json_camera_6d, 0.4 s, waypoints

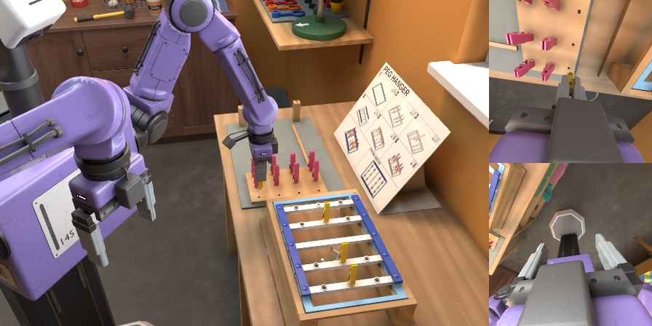R -179 103 676, 2 80 60, -51 53 -68, 94. L 45 33 1285, 3 80 60, 13 60 -79, 10. Base. Camera 910, -2 -80 -60
{"right": {"position": [-0.179, 0.103, 0.676], "rotation": [0.862, 0.290, -0.416, -0.507, 0.529, -0.681], "gripper": 0.094}, "left": {"position": [0.045, 0.033, 1.285], "rotation": [0.991, -0.102, 0.089, 0.132, 0.597, -0.791], "gripper": 0.010}, "base": [0.000, 0.000, 0.000]}

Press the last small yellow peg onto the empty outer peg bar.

{"right": {"position": [-0.179, 0.104, 0.676], "rotation": [0.862, 0.289, -0.417, -0.507, 0.530, -0.680], "gripper": 0.094}, "left": {"position": [0.100, 0.013, 1.201], "rotation": [0.990, -0.106, 0.096, 0.140, 0.595, -0.791], "gripper": 0.000}, "base": [0.000, 0.000, 0.000]}
